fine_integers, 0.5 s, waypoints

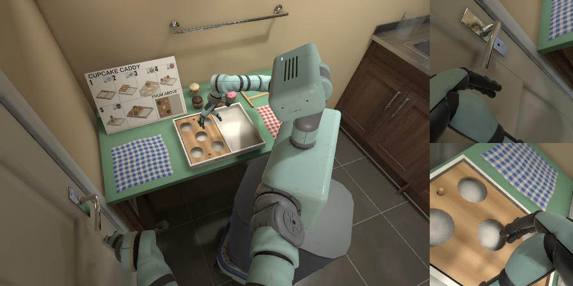R 422 -227 898, -27 -10 -96, 71 65 -27, 77, tips 13 -5 104, 18 84 105, 3 84 105. L 390 404 1014, 0 0 -100, -100 0 0, 81, tips 13 10 103, 18 -89 104, 3 -90 105. Base. Camera 106 474 1717, 24 -57 -78, -91 -41 2
42199,-22653,89782,-12041,-26548,2982,7669,1269,-526,10448,1806,8366,10515,304,8440,10471,38988,40381,101425,22186,-22207,-14,8060,1270,1037,10330,1782,-8906,10425,345,-8956,10524,0,0,0

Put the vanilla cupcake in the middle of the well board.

48068,-29255,92577,-16475,-24711,2374,7647,1276,-518,10451,1809,8347,10520,310,8500,10466,38961,40355,101434,22191,-22215,-5,8060,1270,1037,10330,1782,-8906,10425,345,-8956,10524,6,5,5
